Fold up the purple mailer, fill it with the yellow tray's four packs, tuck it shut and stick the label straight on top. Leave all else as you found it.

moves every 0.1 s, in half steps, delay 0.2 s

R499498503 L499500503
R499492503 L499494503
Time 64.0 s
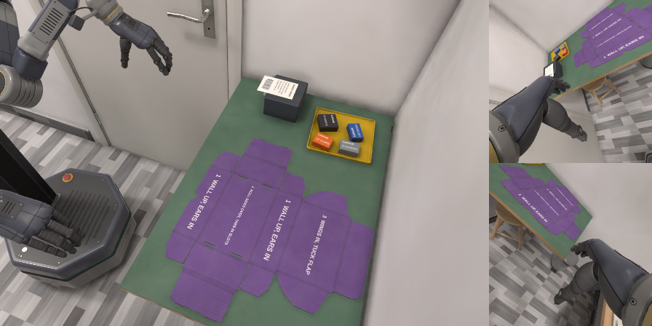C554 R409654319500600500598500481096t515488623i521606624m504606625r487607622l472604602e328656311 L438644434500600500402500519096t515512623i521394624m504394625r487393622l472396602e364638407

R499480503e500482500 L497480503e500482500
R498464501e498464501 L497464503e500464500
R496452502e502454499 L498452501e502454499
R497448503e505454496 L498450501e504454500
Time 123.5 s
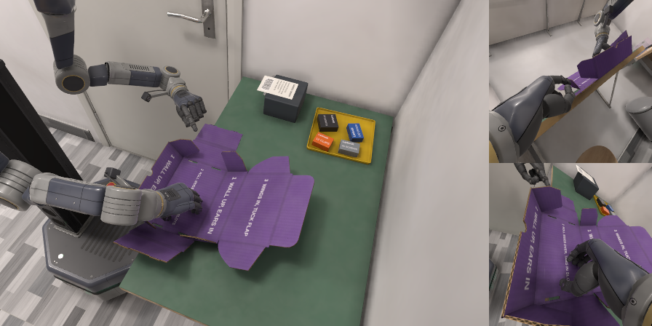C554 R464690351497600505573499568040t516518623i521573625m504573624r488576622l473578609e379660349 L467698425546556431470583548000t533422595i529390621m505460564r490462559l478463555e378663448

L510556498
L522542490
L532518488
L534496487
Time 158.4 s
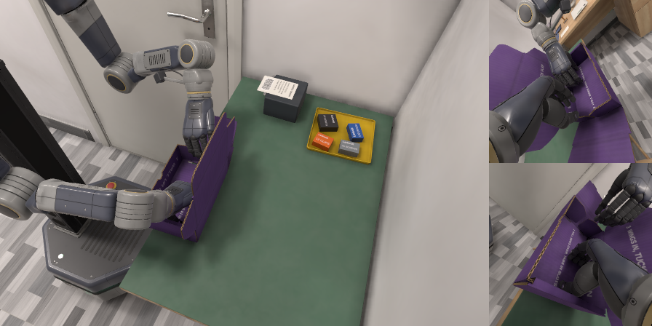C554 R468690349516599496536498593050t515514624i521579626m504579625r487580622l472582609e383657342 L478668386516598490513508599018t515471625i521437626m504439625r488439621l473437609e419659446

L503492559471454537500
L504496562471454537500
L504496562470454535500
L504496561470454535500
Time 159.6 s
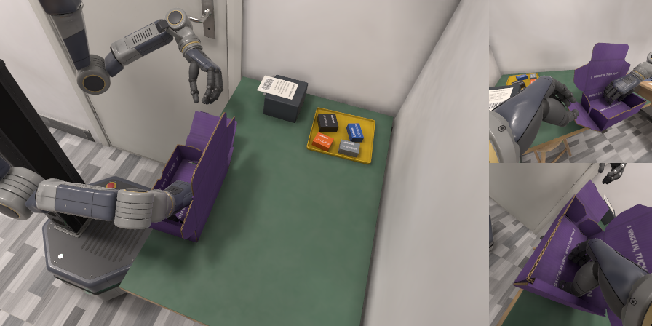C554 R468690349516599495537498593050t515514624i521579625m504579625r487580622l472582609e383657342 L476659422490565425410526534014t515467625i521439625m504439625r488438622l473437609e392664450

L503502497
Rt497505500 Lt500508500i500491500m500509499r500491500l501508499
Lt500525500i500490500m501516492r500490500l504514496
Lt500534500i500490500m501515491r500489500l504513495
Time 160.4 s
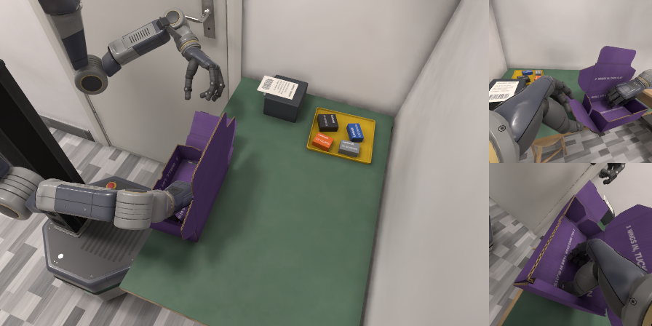C554 R468690349516599496537498593050t515514624i521579626m504579625r487580622l472582609e383657342 L476658423491562422408524531042t515499625i521427625m505458615r488426622l477453603e391664450

Ri501502500 Lm500508489l504510490
Lm500504491l503508490
Lm500501493l502505492
Ri501501500 Lm500500494l501502494
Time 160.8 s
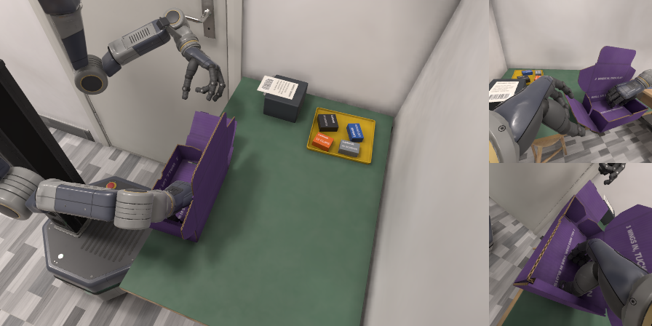C554 R468690349516599496537498593050t515514624i521579626m504579625r487580622l472582609e383657342 L476658423491562422408524531040t515504624i521426625m505473599r488424622l483467592e391664450

Lm500500494l500501495
Lm500500494l500501495
Lm500499494l500501495
Rt496505500 Lm500499495l500500495
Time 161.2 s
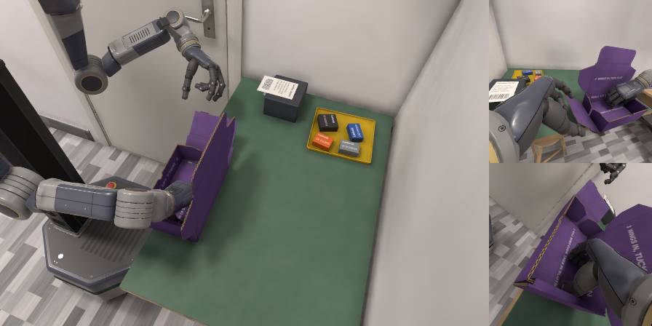C554 R468690349516599495537499593050t515514624i521580625m504579625r487580622l472582609e383657342 L476658423491562422408524531040t515505624i521426625m505474589r488424622l485472581e391664450

Lm500498495l499500496
L504502499m500498495l499499496
Lm500498495l499499496
Lm500498495l500499496
Lm500498495l500499495
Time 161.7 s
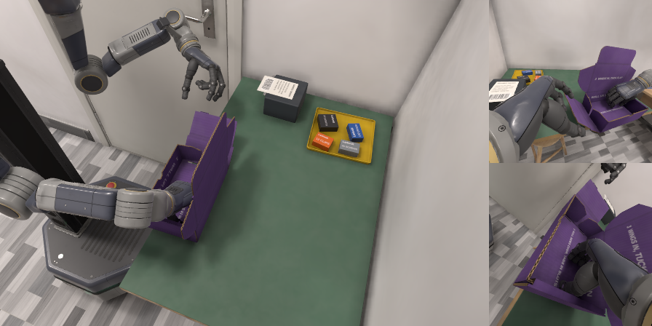C554 R468690349516599495537499593050t515514625i521580625m504579625r487580622l472582609e383657342 L476658423491562422408524531041t515505624i521426625m505472581r488424622l484473574e391664450

Ri501500501 Lm500498495l499499496
L504526509491502493500m500497496l499499496
L509572529475506479500m500497496l499499496
L510594526471506479500m500497496l499498496
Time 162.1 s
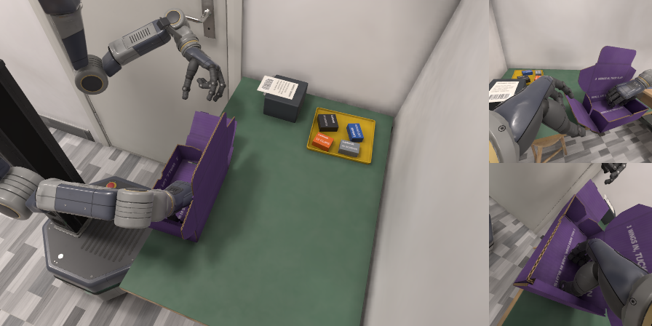C554 R468690349516599495537499593050t515514625i521580625m504579625r487580622l472582609e383657342 L476658423491562422408524531042t515505624i521426625m505469574r488424622l484471568e391664450

Rt496505499 L505586502480504493500m500497496l499498496
L498566471493504509500m500497496l499498496
L491548448504502522500m500496497l499498496
Rt499504500 L488524440512498521500m500496497l499498497
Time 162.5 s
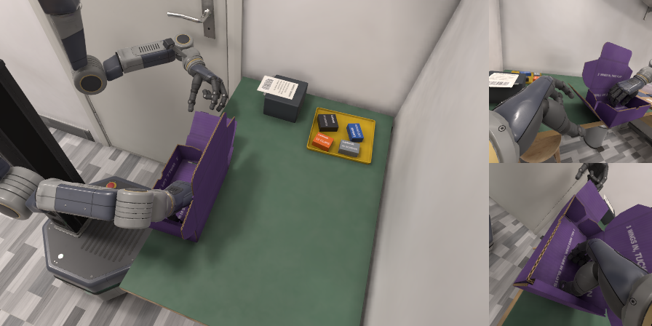C554 R469690349516599495537498593049t514514625i521579625m504579625r487580622l472582609e383657342 L477675427494549413413539528045t515505624i521426625m505465568r488424622l482469563e389664449

Rt500503500 L487496443515494511500l499497497
Rt501502500i500502501 L483478449518488496500l499497497
L477474449520480480500l499497497
Rt502501501 L474478448517476472500l499497497
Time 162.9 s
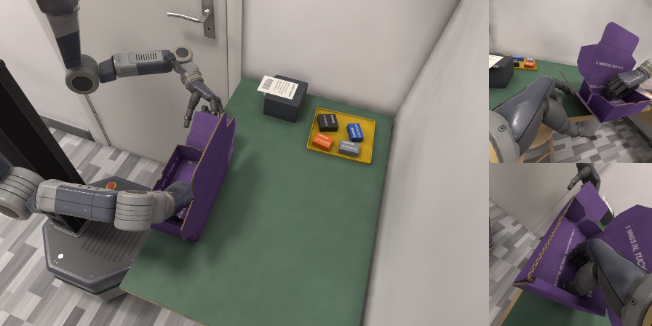C554 R469690349516599497536497593047t512517624i521579625m504579625r487580622l472582609e383657342 L475680415488553416408526530047t515505624i521426625m505460564r488424622l481466558e383664450

Rt503501501 L473484446513476472500
Rt503500501 L478488448508480476500i501500500
Rt504499500 L489492455502488478500
L499494462499496479500i501501501
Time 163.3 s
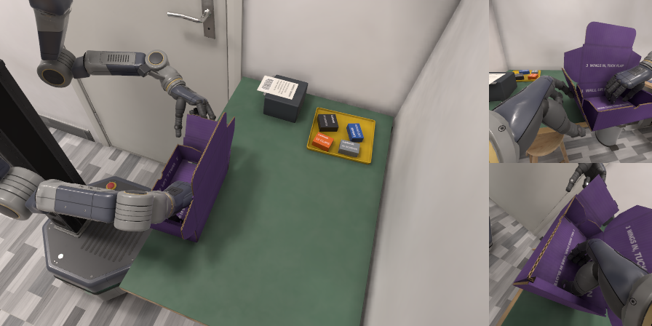C554 R469690349517599497536497593047t512517624i521579626m504579625r487580622l472582609e383657342 L470676404512563424410539519047t515505624i521426625m505460564r488424622l480462554e365659454

Rt505498500i501503500 L503496473497504480500
L502496478496512482500i500500501
Rt506498501 L500496478496514489500i499499500
L502500476499514498500i499497499
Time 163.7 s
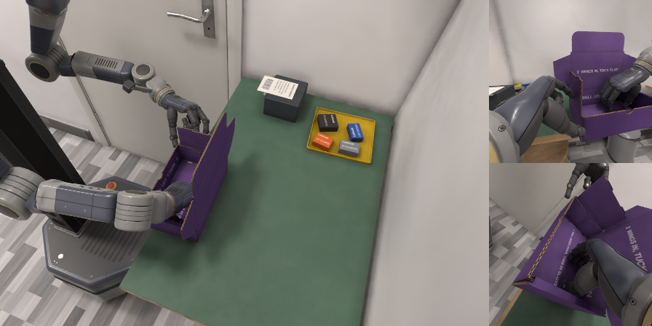C554 R469690349517599497536497593047t513516624i521578626m504579625r487580622l472582609e383657342 L469674396525561424417553515046t515505624i522427626m505460564r488424622l480462554e360657456

Rt506498501i500504501 L505502474504512509500i500496499
Rt506497501 L510508475504510518500i502495499
Rt507497501i499504501 L512514481504508518500t501498501i503495500
Ri499505501 L509518484510504515500t501496502i503498501
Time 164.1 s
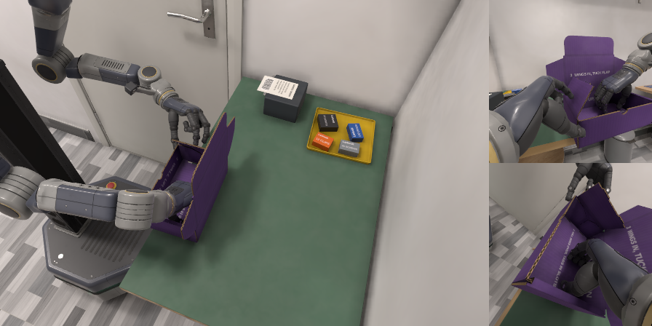C554 R469690350517599496536498593048t513516624i522578625m504579625r487580622l472582609e383657342 L469673392519559422420555522048t515506624i520426625m505460564r488424622l480462554e365659456

Rt508496501 L508516486518498513500t501493502i501501502
L506514487525494510500t499490502i499506502
Rt509496501i500506500 L505516485531490508500t499487501i497509501r499500500
L505518485533488509500
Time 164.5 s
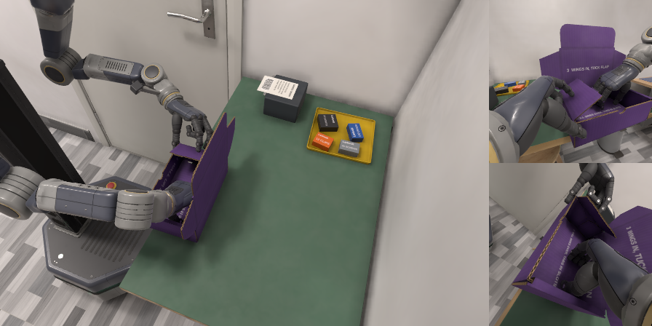C554 R469690350517598496535498594047t513516624i521578625m504579625r487580622l472582609e383657342 L470675390511566426415545528052t516508624i523423626m505460564r488424621l480462554e370661456

Rt510495501 L508514486533488509500t500500499i497500498
L507514489533488507500i496494498r501501501
Rt510494501 L507516491534490506500t501501500i496492498r502501501
L506516493534490506500t501499501i497495498r502501501
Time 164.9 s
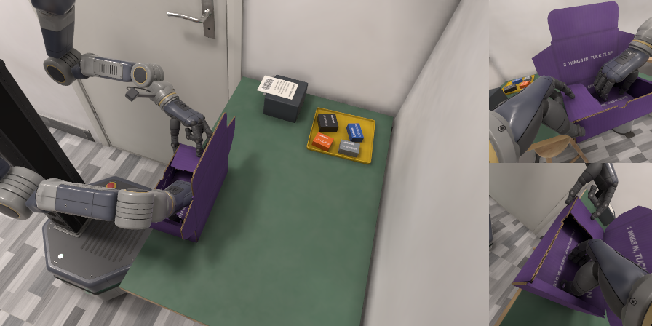C554 R469690349517598495535498593048t513516624i521580625m504579625r487580622l472582609e383657342 L470677388513582444411535530047t515505624i521427627m505460564r487424621l480462554e372661456

Rt510494500 L506516493533490509500t500497502i499500499r503501501
Rt511493500 L509518495535492513500t500495502i500505500r502500500
Ri500502501 L509522495533494515500
L507522495532494511500t500496500i501506502r498499499
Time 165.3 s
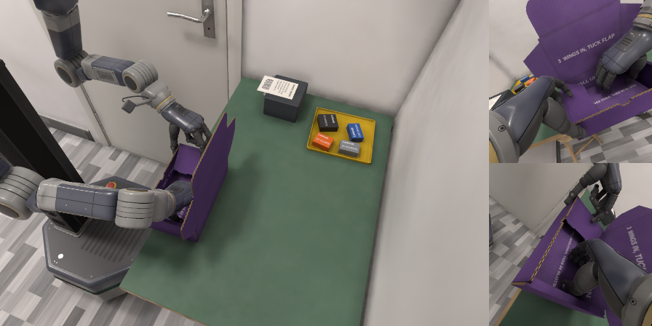C554 R469690349517598495536499593049t514516625i521581625m504579625r487580622l472582609e383657342 L471678387513593466408525531051t515507624i520422624m505460564r488425622l480462554e380663456

Ri500502501 L503518497531494508500t501492500i501508502r497499499
L499516498530494506500t502488500i501508502r496499499
Rt508494500 L498512501527494503500t503486499i500509500r498499499
Ri500501500 L500510500525494499500t503492500i499506499r501500500
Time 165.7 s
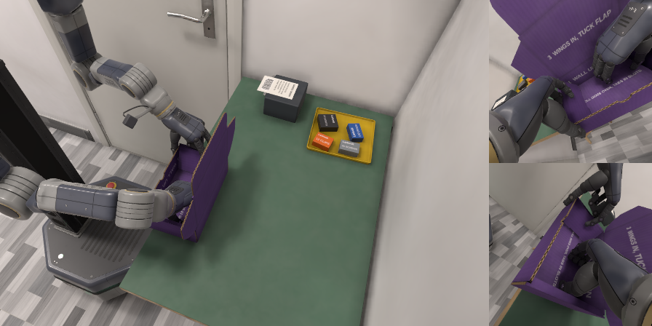C554 R469689349517598496535498593051t517514624i521581626m504579625r487580622l472582609e383657342 L471680387508599488406511533048t514506624i522426626m505460564r487424621l480462554e393664453

Rt505495501 L502510499526496495500t502500501i497499499
Rt499502501i500499500m500499500 L506512498527496492500
Rt497509500i500496500m500498500 L504514499525496493500t498507501i499493499r502501501
Rt497514498i500493499m500497499 L505518502525496493500t497508500i499491499r504501501
